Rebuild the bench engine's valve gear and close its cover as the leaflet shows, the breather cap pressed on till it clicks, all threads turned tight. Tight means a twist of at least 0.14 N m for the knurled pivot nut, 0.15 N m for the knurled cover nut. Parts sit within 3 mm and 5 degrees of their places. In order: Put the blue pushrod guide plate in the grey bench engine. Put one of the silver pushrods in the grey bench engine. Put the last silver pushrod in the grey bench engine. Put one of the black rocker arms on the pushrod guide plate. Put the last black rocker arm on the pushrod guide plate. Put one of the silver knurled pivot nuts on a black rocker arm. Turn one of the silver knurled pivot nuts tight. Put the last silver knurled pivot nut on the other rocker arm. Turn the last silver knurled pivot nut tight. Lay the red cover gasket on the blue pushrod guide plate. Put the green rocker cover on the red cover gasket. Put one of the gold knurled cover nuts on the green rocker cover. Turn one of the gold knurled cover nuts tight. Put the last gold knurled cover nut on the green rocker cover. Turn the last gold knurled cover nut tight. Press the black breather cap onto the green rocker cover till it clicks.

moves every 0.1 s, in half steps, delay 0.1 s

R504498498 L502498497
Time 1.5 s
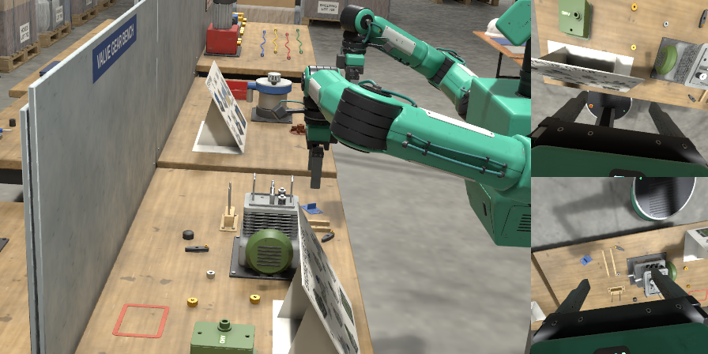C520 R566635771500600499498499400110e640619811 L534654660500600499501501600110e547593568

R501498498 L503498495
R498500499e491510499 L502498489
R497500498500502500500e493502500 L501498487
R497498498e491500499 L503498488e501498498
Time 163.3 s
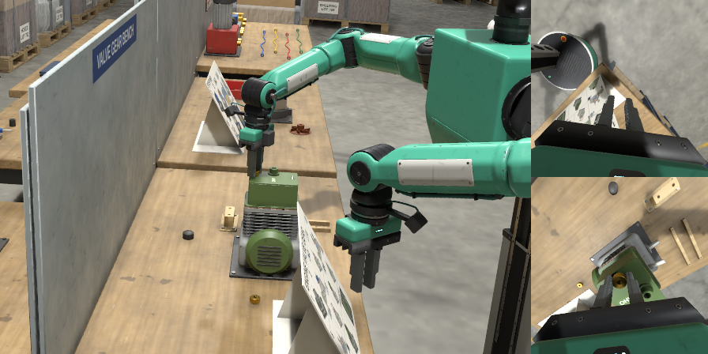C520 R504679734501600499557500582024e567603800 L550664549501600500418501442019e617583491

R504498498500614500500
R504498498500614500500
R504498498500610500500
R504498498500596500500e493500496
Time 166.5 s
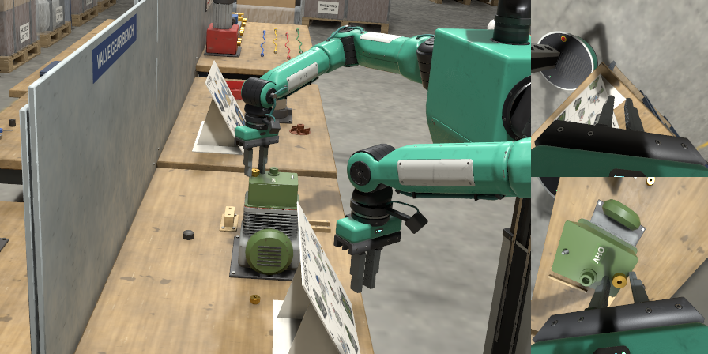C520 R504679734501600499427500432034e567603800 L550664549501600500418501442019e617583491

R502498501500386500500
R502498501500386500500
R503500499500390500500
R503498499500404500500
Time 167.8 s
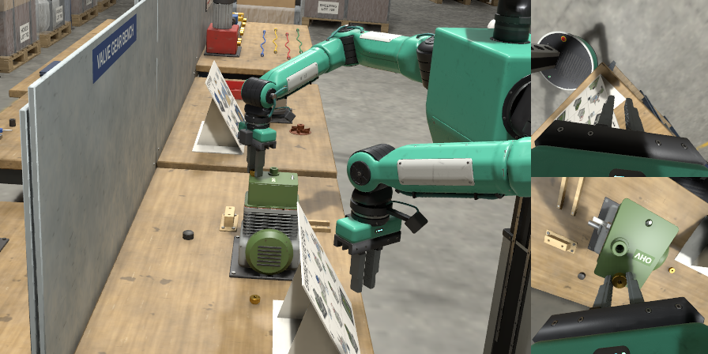C520 R504679734501600499550499413024e567602800 L550664549501600500418501442019e617582491

R504498498500606500500
R503498499500614500500
R503498499500614500500
R503498499500614500500
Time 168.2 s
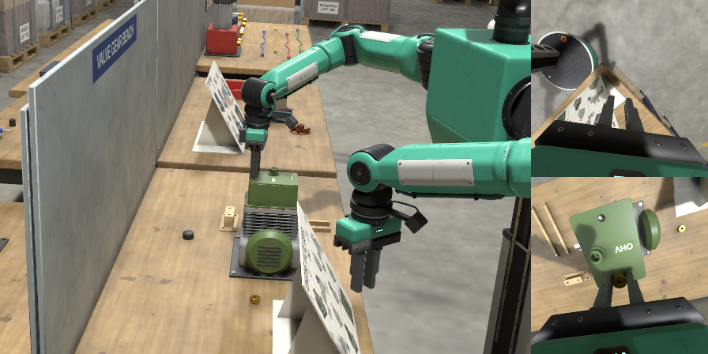C520 R504679734501600499477499403024e567602800 L550664549501600500418501442019e617583491

R503498499500614500500
R503498499500614500500
R503498499500614500500
R503498499500614500500e493500496
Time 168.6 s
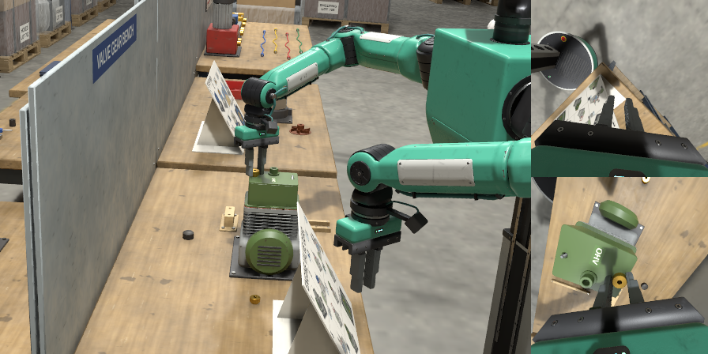C520 R504679734501600499410500456024e567603800 L550664549501600500418501442019e617583491

R503498499500616500500
R503498499500616500500
R503498499500614500500
R504498500500614500500
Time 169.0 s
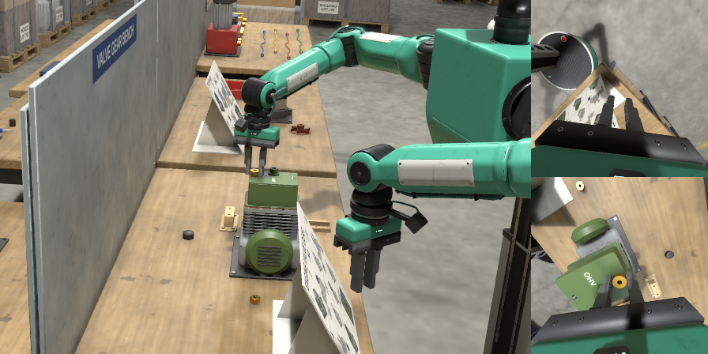C520 R504679734501600499409501541024e567603800 L550664549501600500418501442019e617583491

R505498499500614500500e493498496
R505498499500614500500
R505498499500614500500
R505498499500614500500
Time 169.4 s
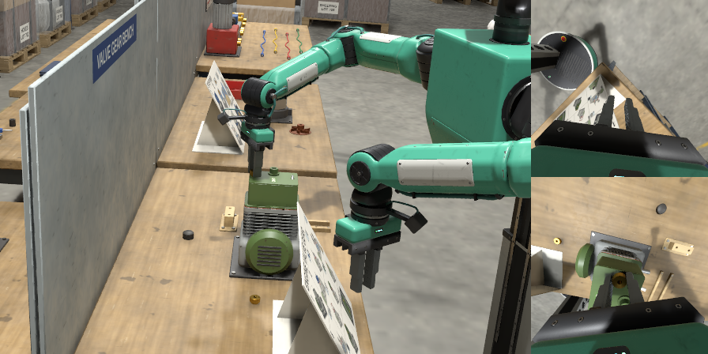C520 R504679734501600499473501596024e567603800 L550664549501600500418501442019e617583491

R505498499500614500500
R505498499500614500500
R504498498500614500500e493500496
R504498498500616500500
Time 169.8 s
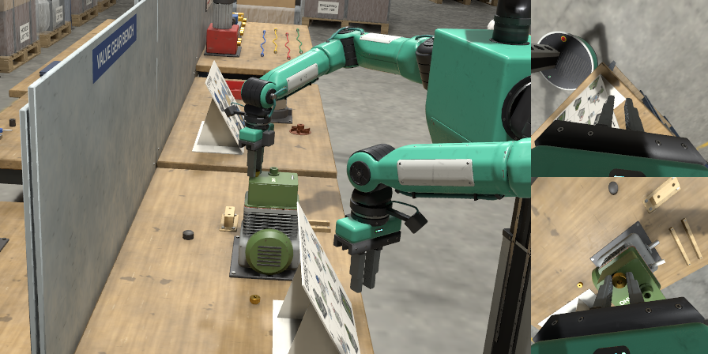C520 R504679734501600499557500582024e567604800 L550664549501600500418501442019e617583491

R504498498500614500500
R504498498500614500500
R504498498500612500500
R504498498500596500500
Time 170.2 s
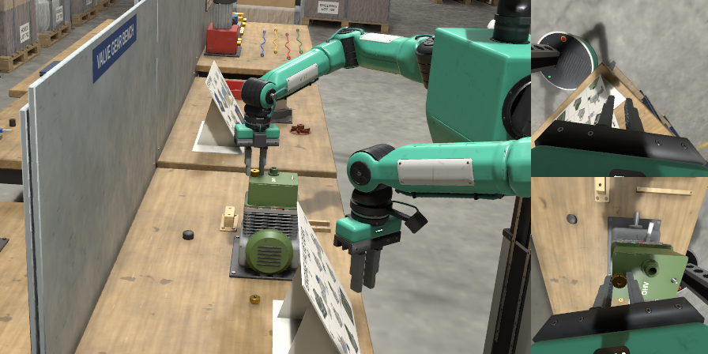C520 R504679734501600499600499509024e567604800 L550664549501600500418501442019e617582491

R504498498500572500510e494494499
R504498498500540500500
hold
hold
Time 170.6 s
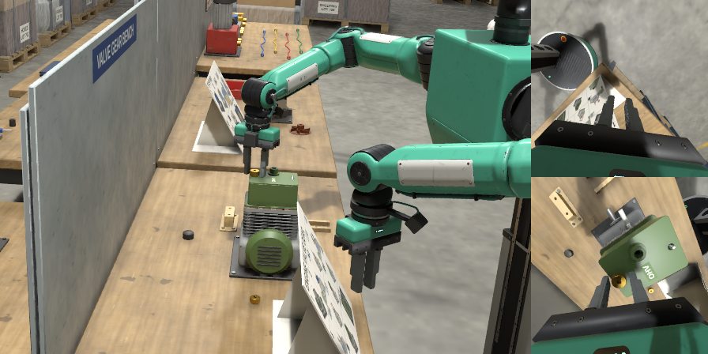C520 R504679734501600499589499455034e567603800 L550664549501600500418501442019e617583491

R502498501500496500500
R502498501500472500500
R503496499499442502500
R503496499499414502500
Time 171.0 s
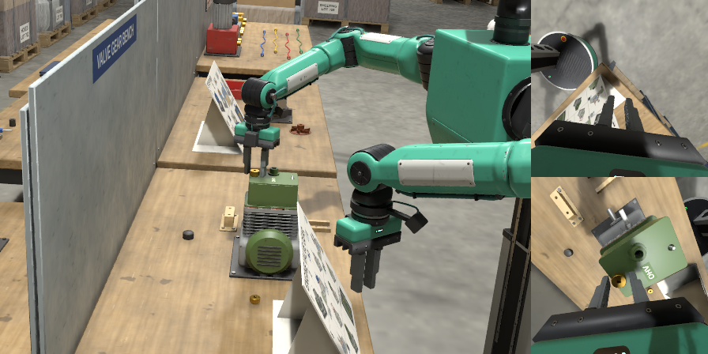C520 R504679734501600499593499463034e567603800 L550664549501600500418501442019e617583491

R503498499500396500500
R502498501500390500500
R500498500500388500500
R500498500500388500500
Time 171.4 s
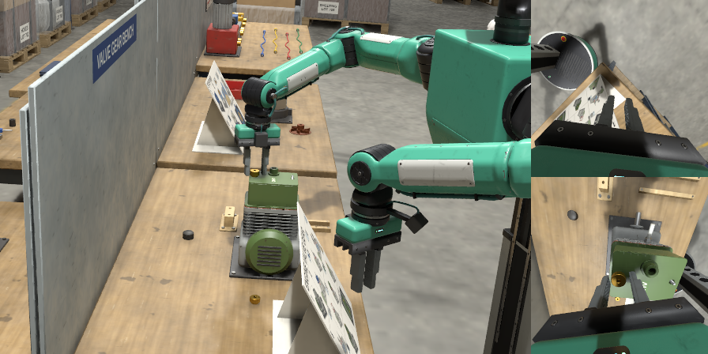C520 R504679734501600499594499535034e567603800 L550664549501600500418501442019e617583491

R503498499500388500500
R503498499499388502500
R503498499499388502500e497496498
R503498499500388500500
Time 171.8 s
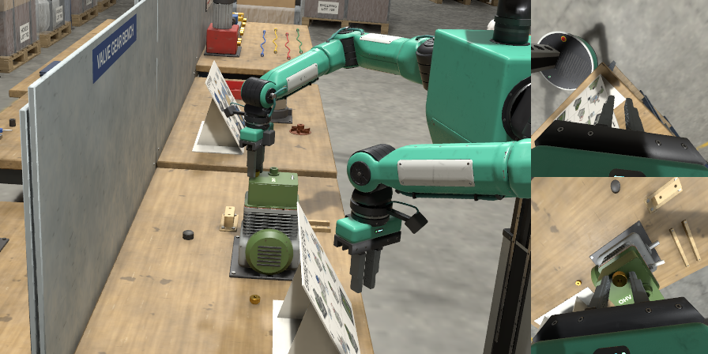C520 R504679734501600499534501594034e567604800 L550664549501600500418501442019e617583491

R502498501500388500500
R502500501500388500500
R503498499500390500500
R503498499500388500500e496492500
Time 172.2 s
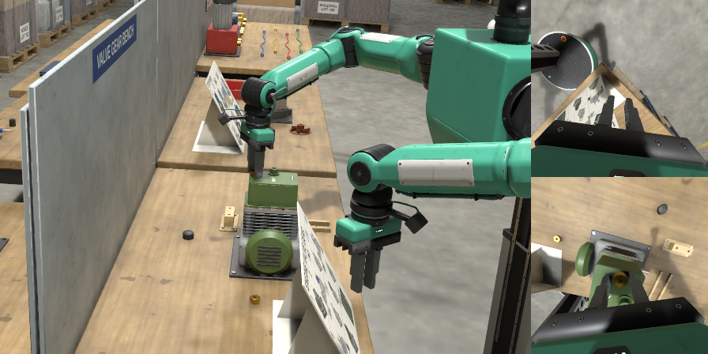C520 R504679734501600499451501587034e567603800 L550664549501600500418501442019e617583491

R503498499499392502500
R502496501499408502500
R502498501500428500465
R503500499500460500500
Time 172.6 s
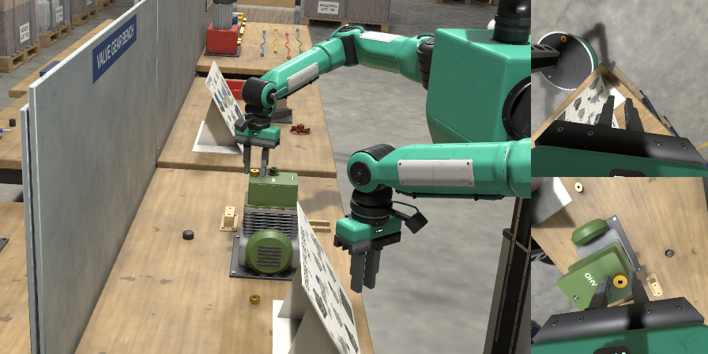C520 R504679734500600499404501526034e567602800 L550664549501600500418501442019e617583491

R503500499
R503500499501498498500
R503500499500504500500
R503500499500530500500
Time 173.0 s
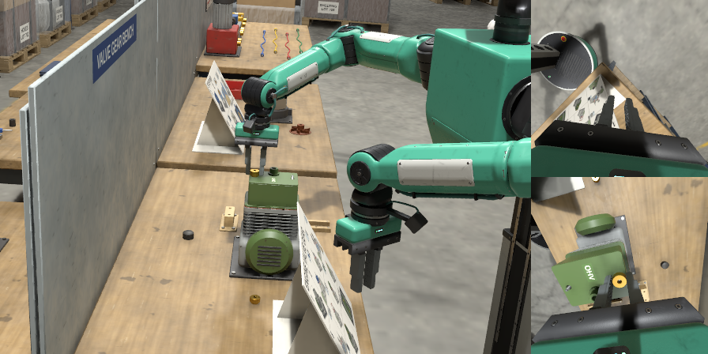C520 R504679734501600499400501508024e567602800 L550664549501600500418501442019e617583491

R503500499500558500500
R504500500500584500500
R504500500500604500500
R504500500500612500500
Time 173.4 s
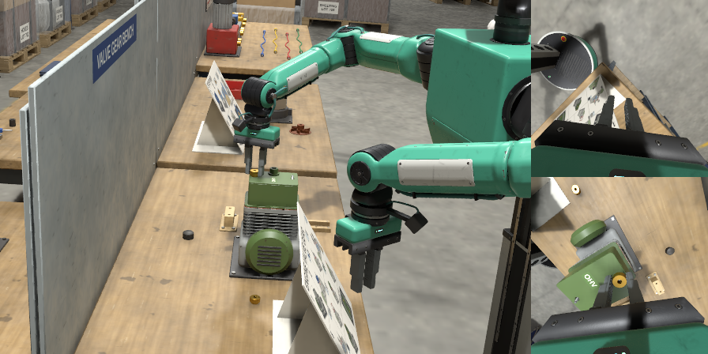C520 R504679734501600499411501547024e567603800 L550664549501600500418501442019e617583491

R505500499500614500500
R505500499500614500500e493500496
R504500498500612500500
R504500498500612500500
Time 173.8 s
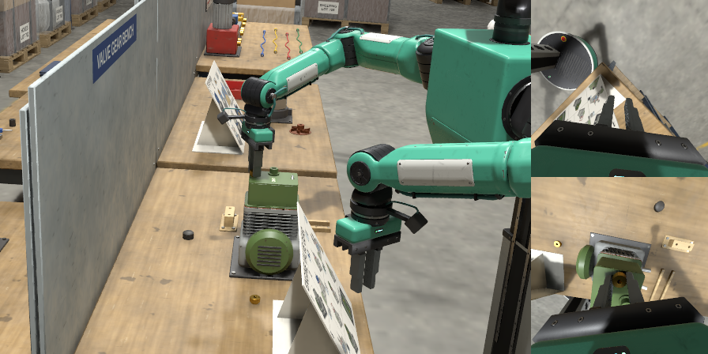C520 R504679734501600499477501597024e567603800 L550664549501600500418501442019e617583491

R505500499500614500500
R505500499500614500500
R504500498500614500500e496496500
R504500498500614500500
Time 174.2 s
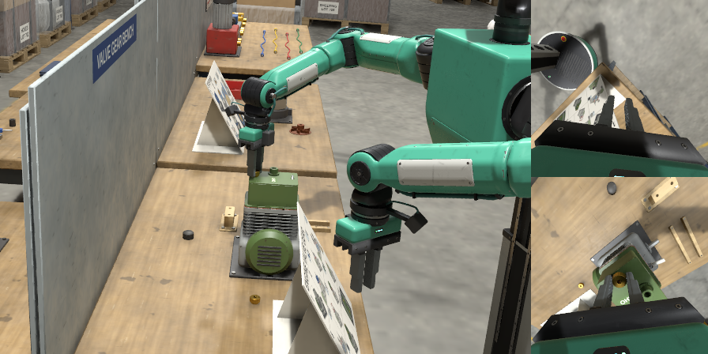C520 R504679734501600499558500581024e567604800 L550664549501600500418501442019e617583491

R504500498500614500500
R503500499500616500500
R502500501500612500500
R503498502500596500500
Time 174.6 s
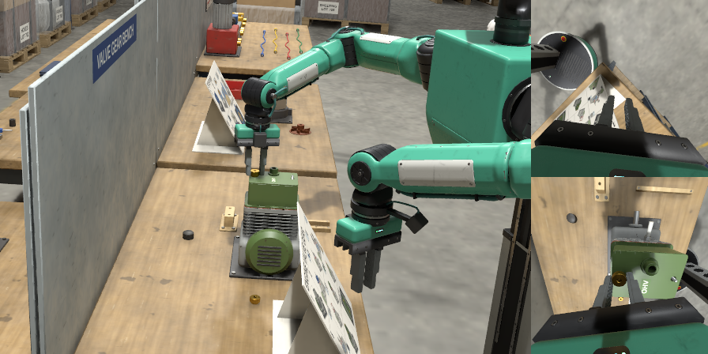C520 R504679734501600499600499509025e567603800 L550664549501600500418501442019e617583491

R504498500500574500500
R504498500500542500500
hold
hold
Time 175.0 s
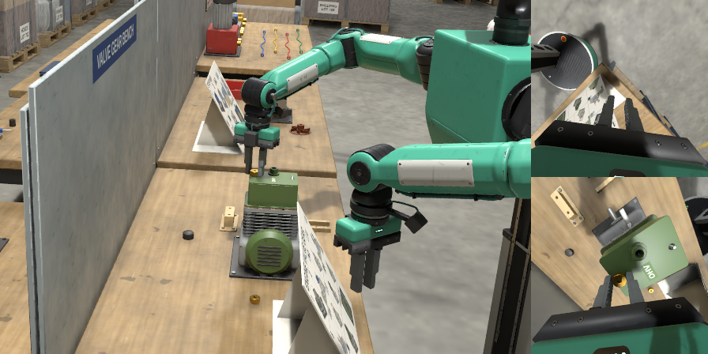C520 R504679734501600499590499456025e567604800 L550664549501600500418501442019e617583491

R504498498500502500515
hold
R503498499
hold
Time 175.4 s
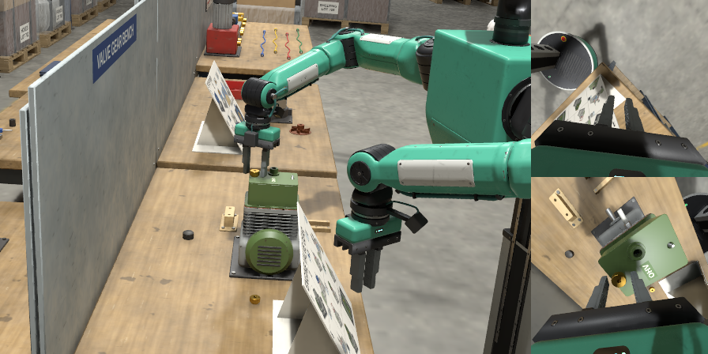C520 R504679734501600499589499455040e567604800 L550664549501600500418501442019e617583491

R502496501
R503478499
R501458498
R502438492500496500500
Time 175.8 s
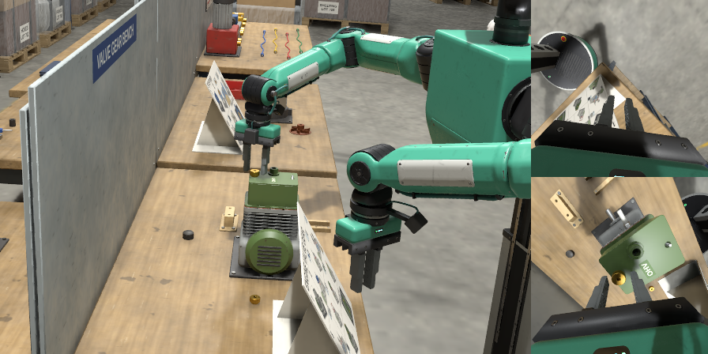C520 R504676734501600499589499455040e567603800 L550664549501600500418501442019e617583491

R503428479498488499503
R506440443500466500500e463494481
R508464407500446500500e437504465
R508500391500436500500e425520454
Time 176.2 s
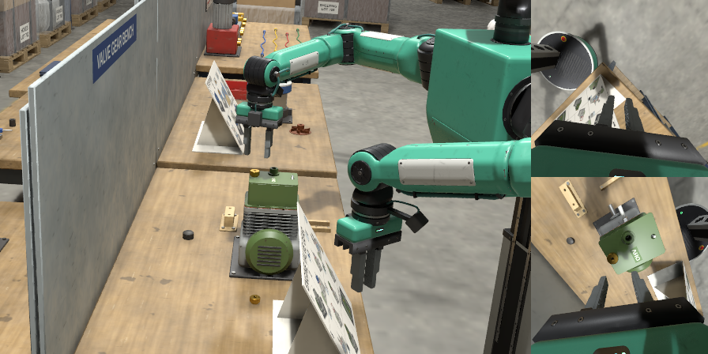C520 R505663725501600499596499472043e565602799 L550664549501600500418501442019e617583491

R510536395500432500500e425528447
R510568411500432500500
R508592426499434502503
R508602435499436502500
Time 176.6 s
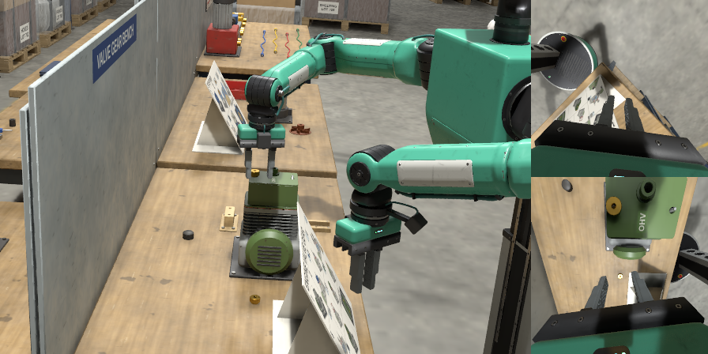C520 R506674704501600499597499523043e549607788 L550664549501600500418501442019e617583491

R510602436500436500500
R508602435500436500500
R505602436499436502503e459546439
R507602437499436502500
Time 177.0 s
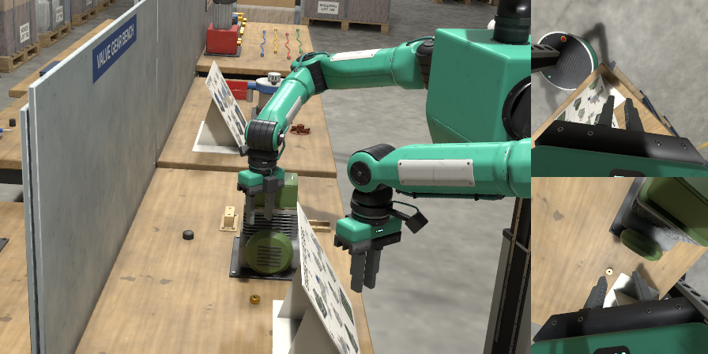C520 R508697689502600499575499567049e540619776 L550664549501600500418501442019e617583491

R507598437499436502500
R508594440499440502500
R506584446499446502500
R504564461499458502500
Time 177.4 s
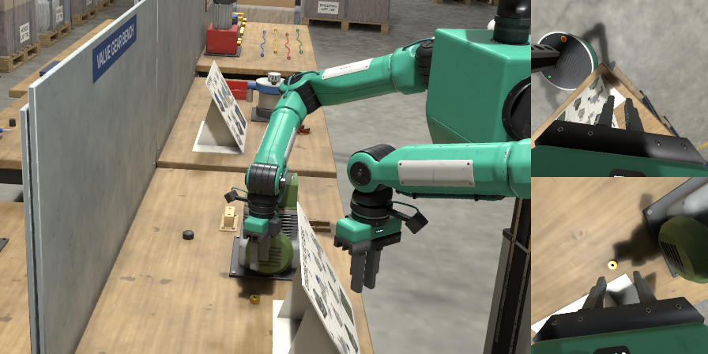C520 R509718675502600499536500593049e532629761 L550664549501600500418501442019e617583491

R502540476499474502500
R502518489499488502500
R501504498
R502498501500500500500
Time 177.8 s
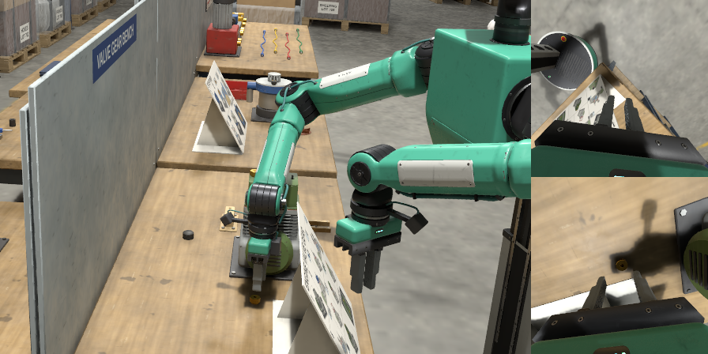C520 R509726670501600499519501598049e530635754 L550664549501600500418501442019e617583491

hold
R501500503
R496514507e499502495
R493530512e500506493
R494538510
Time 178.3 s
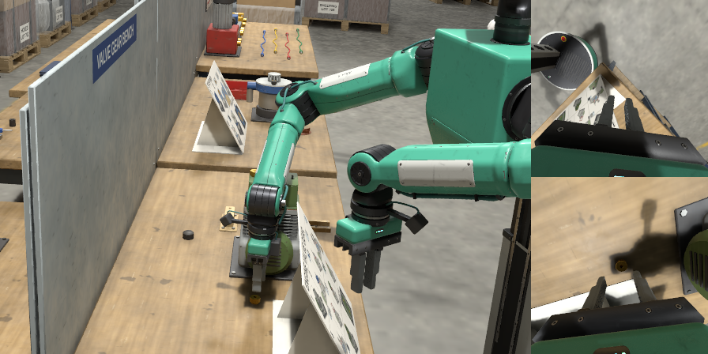C520 R509728671501600499519501598049e530635753 L550664549501600500418501442019e617583491

R497540510
R500536504
R501530503
R502516501
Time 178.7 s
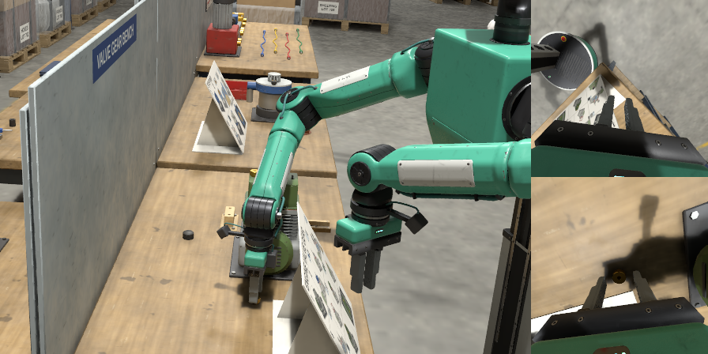C520 R508737672501600499519501598049e531638752 L550664549501600500418501442019e617583491

hold
hold
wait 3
R501498503
hold
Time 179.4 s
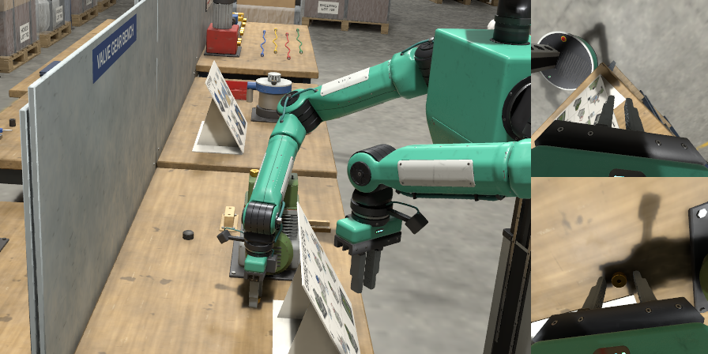C520 R508739672501600499519501598049e532639751 L550664549501600500418501442019e617583491

hold
hold
R502498501500500500460
R502498501500500500460
R500500500500500500460
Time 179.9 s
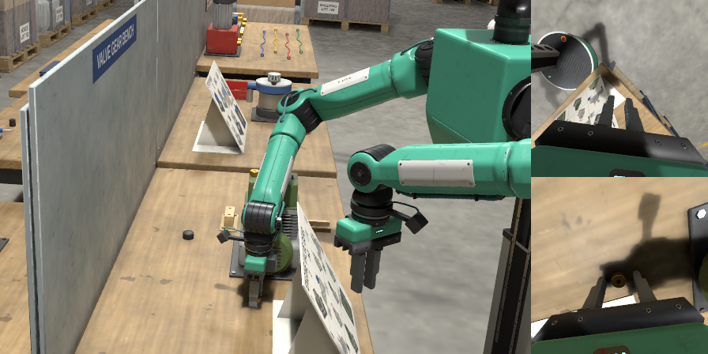C520 R508739672501600499519501598045e532639751 L550664549501600500418501442019e617583491

R499500502500500500475
hold
R502500501
R502488501
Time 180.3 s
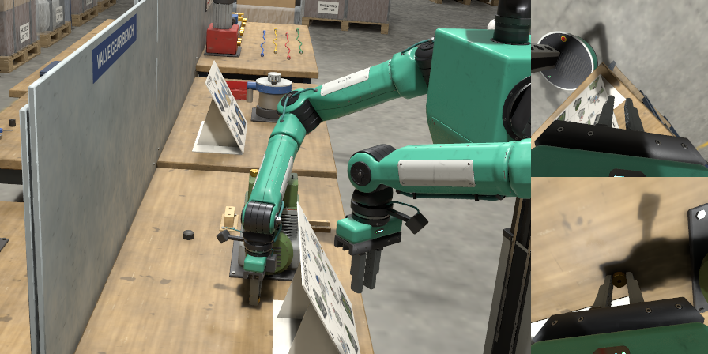C520 R508739672501600499519500598024e531639751 L550664549501600500418501442019e617583491

R502466501
R502440504499498502500
R505422507500494500500
R507416520500472500500e493448531
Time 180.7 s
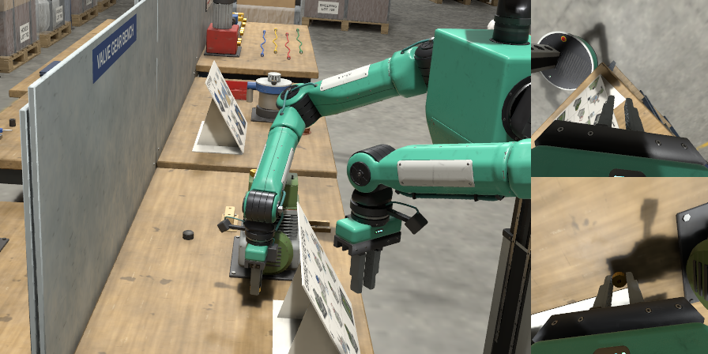C520 R508730673500600499518501598024e531636754 L550664549501600500418501442019e617583491

R513420538500436500500
R517424550501414498500
R520426553501408498500
R519426555501406498500
